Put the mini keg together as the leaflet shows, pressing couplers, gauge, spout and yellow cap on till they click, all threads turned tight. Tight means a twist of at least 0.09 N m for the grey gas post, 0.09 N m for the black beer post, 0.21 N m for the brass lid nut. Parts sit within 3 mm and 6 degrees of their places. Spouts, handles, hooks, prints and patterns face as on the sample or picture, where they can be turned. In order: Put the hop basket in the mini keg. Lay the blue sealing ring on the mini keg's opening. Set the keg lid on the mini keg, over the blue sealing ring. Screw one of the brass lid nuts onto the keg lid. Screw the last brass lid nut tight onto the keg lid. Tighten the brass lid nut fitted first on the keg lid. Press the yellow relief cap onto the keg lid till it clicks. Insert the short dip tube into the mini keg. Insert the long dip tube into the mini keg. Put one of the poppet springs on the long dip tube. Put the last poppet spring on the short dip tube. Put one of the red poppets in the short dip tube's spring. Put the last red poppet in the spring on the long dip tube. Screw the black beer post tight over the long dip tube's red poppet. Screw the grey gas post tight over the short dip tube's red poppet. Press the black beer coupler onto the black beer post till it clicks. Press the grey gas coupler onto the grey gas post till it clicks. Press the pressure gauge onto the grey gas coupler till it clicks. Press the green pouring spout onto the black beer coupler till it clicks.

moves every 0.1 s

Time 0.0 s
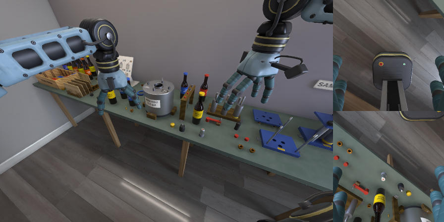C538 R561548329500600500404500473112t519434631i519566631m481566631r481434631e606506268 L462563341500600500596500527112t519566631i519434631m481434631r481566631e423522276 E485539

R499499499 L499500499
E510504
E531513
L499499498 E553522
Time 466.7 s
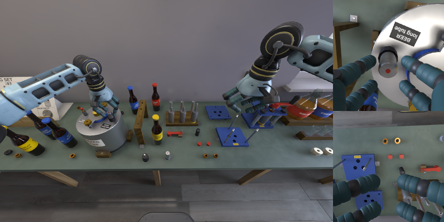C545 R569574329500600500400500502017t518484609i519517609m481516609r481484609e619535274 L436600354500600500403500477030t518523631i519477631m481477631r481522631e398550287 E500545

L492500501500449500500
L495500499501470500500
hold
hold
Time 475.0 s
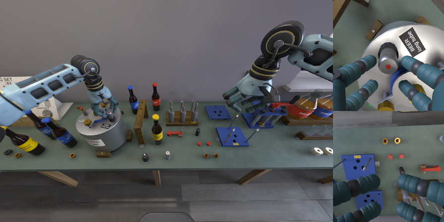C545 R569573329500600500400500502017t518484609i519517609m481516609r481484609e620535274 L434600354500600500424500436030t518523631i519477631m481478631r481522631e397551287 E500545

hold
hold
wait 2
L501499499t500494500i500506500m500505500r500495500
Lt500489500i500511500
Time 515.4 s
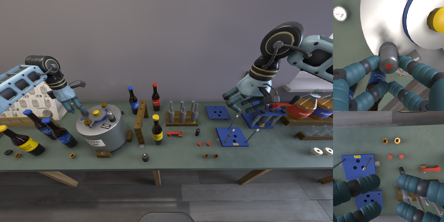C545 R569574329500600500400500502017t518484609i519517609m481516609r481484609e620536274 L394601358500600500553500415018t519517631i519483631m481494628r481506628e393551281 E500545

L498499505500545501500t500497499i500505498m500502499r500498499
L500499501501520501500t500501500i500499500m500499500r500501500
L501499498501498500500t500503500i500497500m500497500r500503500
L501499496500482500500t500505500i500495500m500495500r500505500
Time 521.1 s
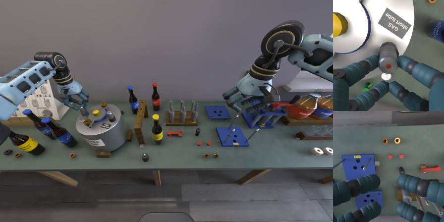C545 R569573329500600500400500502017t518484609i519517609m481516609r481484609e620535274 L397601365500600500402500479018t519517631i519483631m481495628r481507628e399551288 E500545

L512499497500570500500
L511499495500570500500
L510499493500570500500
L509499491500570500500
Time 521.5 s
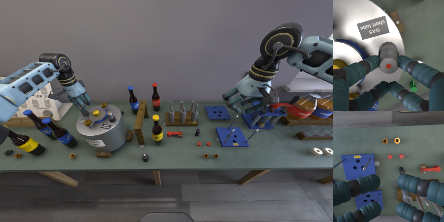C545 R569574329500600500400500502017t518484609i519517609m481516609r481484609e620536274 L401601364500600500419500558018t519517631i519483631m481495628r481507628e398551287 E500545

L507499490500570500500
L505499489500571500500
L503499488500571500500
L501499488500570500500
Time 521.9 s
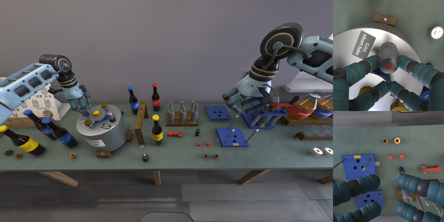C545 R569574329500600500400500502017t518484609i519517609m481516609r481484609e620536274 L403601361499600500488500599018t519517631i519483631m481495628r481507628e395551284 E500545

L498499488500570500500
L496499489499570500500
L494499489499571500500
L492499491500571500500
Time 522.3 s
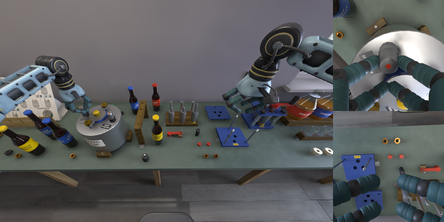C545 R569574329500600500400500502017t518484609i519517609m481516609r481484609e620536274 L401601357500600500565500576018t519517631i519483631m481495628r481507628e392552281 E500545

Re499500501 L491499493500570500500e496497495
L490499495500570500500
L490499497500570500500
L489499500500571500500
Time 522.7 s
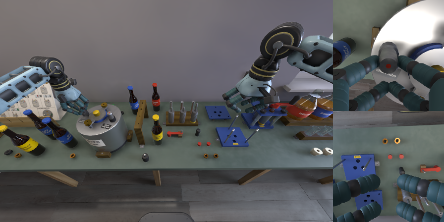C545 R569574330500600500400500502017t518484609i519517609m481516609r481484609e620535274 L398601356500600500600500503018t519517631i519483631m481495628r481507628e391551279 E500545

L490499502500571500500
L491499504500571500500
L492499506500570500500
L494499508500570500500
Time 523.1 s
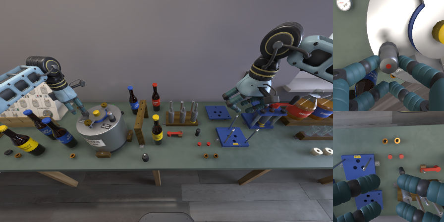C545 R569574330500600500400500502017t518484609i519517609m481516609r481484609e620535274 L395601357500600500577500436018t519517631i519483631m481495628r481507628e392551281 E500545

L496499508500566500500t500492498i500513495m500505498r500495498
L498499505500546500500t500497499i500504498m500502499r500498499
L500499502500521500500t500501500i500499500m500499500r500501500
L501499498500498500500t500503500i500497500m500497500r500503500
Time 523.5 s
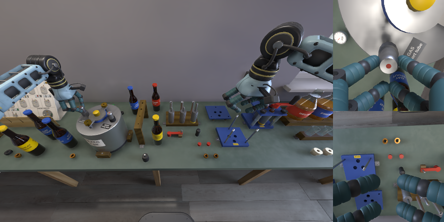C545 R569574329500600500400500502017t518484609i519517609m481516609r481484609e620535274 L393601360500600500518500402020t519518631i519482631m481494628r481508628e394551283 E500545

L502499496501483500500t500505500i500495500m500495500r500505500
L503499493501463501500t500506500i500495500m500488502r500510502
L504499491500445500500t500502500i500497500m500488502r500511502
L507499491500433500500i500499500m500490502r500509502e496498494
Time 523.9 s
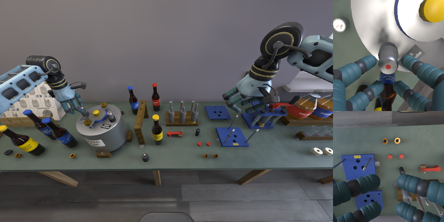C545 R569574329500600500400500502017t518484609i519517609m481516609r481484609e620535274 L394601358500600500552500414031t519524631i519477631m481484629r481516629e392551281 E500545

L509500491500428500500r500506502e496497494
L510500493500426500500m500496501
L511499495500426500500
L511499498500426500500r500501500
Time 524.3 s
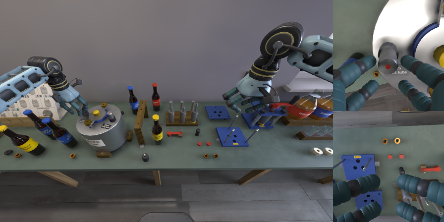C545 R569574330500600500400500502017t518484609i519517609m481516609r481484609e620535274 L397601356500600500596500472030t519523631i519477631m481479631r481522631e391551279 E500545

L512499500500426500500
L511500503500426500500
L510500505500426500500
L508499507501426500500
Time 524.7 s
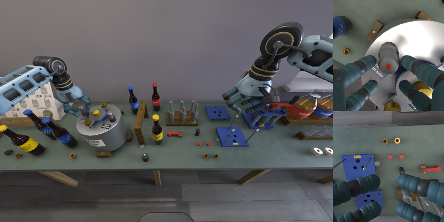C545 R569574330500600500400500502017t518484609i519517609m481516609r481484609e620535274 L401601357500600500577500564030t519523631i519477631m481478631r481522631e392551281 E500545

L507499508501426500500
L505499510501427500500
L502499510500427500500e512497513
L499499510500426500500e511497511
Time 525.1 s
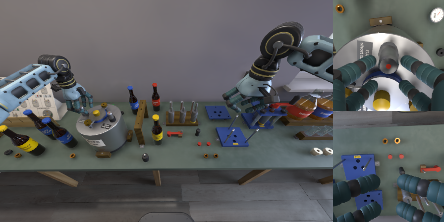C545 R569574329500600500400500502017t518484609i519517609m481516609r481484609e620535274 L403601360500600500511500599030t519523631i519477631m481478631r481522631e395551284 E500545

L497499510500426500500e511498510
L495499508500426500500e510499509
L493500507500426500500e510499510
L491499505500427500500
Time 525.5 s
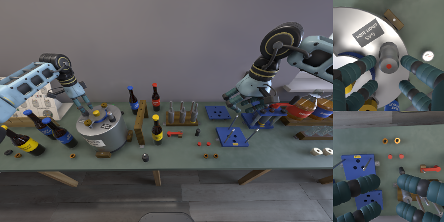C545 R569574329500600500400500502017t518484609i519517609m481516609r481484609e620535274 L401601364500600500424500565030t519523631i519477631m481478631r481522631e398551287 E500545

L490499503500427501500
L489499500500427501500
L489499498500426500500
L489500496501426500500
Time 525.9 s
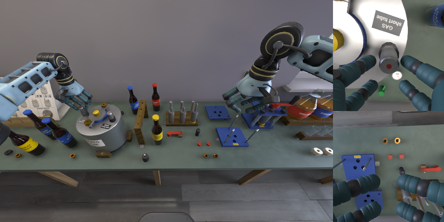C545 R569574329500600500400500502017t518484609i519517609m481516609r481484609e620535274 L397601365500600500401500484030t519523631i519477631m481478631r481522631e399550288 E500545

L490500494501426500500
L492499491500426500500
L493499490500430500500
L496499492500449500500
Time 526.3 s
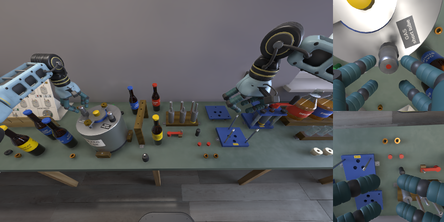C545 R569574329500600500400500502017t518484609i519517609m481516609r481484609e620535274 L394601363500600500448500414030t519523631i519477631m481478631r481522631e397551286 E500545

L498499495500470500500
hold
hold
hold
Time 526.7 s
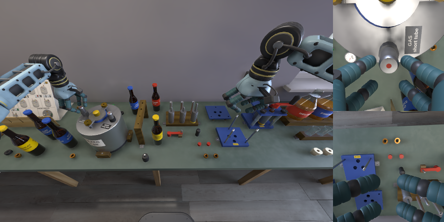C545 R569574329500600500400500502017t518484609i519517609m481516609r481484609e620535274 L393601362500600500473500404030t519523631i519477631m481478631r481522631e396551285 E500545

hold
L501500498
Lt500494500i500506500m500505500r500494500
L501500498t500499500i500503500m500502500r500498500
Lt500494498i500510497m500509497r500491497
Lt500495500i500505500m500504500r500495500
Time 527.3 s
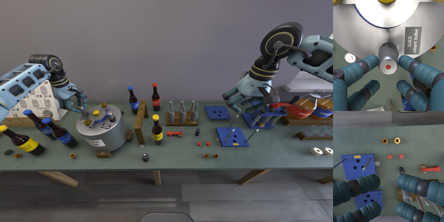C545 R569574329500600500400500502017t518484609i519517609m481516609r481484609e620535274 L394601362500600500472500404022t519519631i519481631m481482630r481518630e396551285 E500545

Lt500496501i500500501m500503501
Lt500502500i500499500m500502501r500498501
Lt500502500m500503501r500497501
Lt500494498i500509497m500505498r500495498
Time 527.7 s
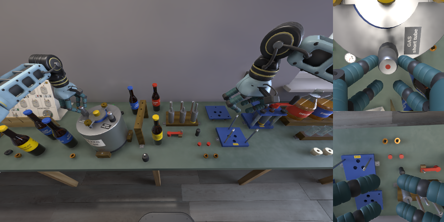C545 R569574330500600500400500502017t518484609i519517609m481516609r481484609e620535274 L394601362500600500472500404022t519519631i519480632m481485631r481514631e396551285 E500545

Lt500488497i500517495m500512495r500488495
Lt500484494i500523491m500518491r500482491
Lm500514493r500486493
L501499499500503500500t500485494i500522490
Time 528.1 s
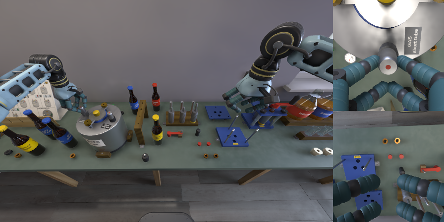C545 R569574329500600500400500502017t518484609i519517609m481516609r481484609e620535274 L394601362500600500472500404018t519516631i519483631m481494628r481505628e396551285 E500545

L501499500500509500500
L503499503500526500500
L505499505500545500500
L507499506500559500500
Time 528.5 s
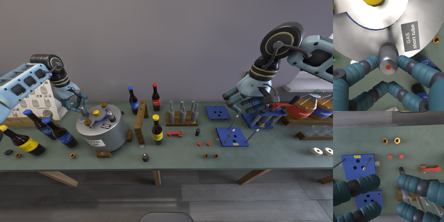C545 R569574329500600500400500502017t518484609i519517609m481516609r481484609e620535274 L394601362500600500456500410017t519516631i519483631m481494628r481505628e397551286 E500545

L508499506500564500500
L510499504500566500500
L511499502500566500500
L512499500500566500500
